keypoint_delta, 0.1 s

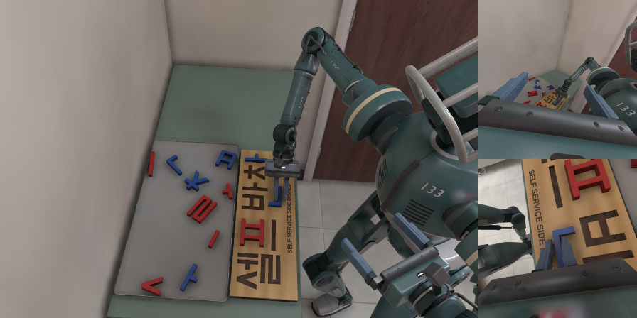R 157 1113 792, -3 81 -58, -100 0 6, 17. L 259 656 387, -46 7 89, 89 0 46, 110. Base. Camera 1946, 2 76 65, 100 -2 0

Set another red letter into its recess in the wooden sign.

R500495500500500500500500500 L500500500
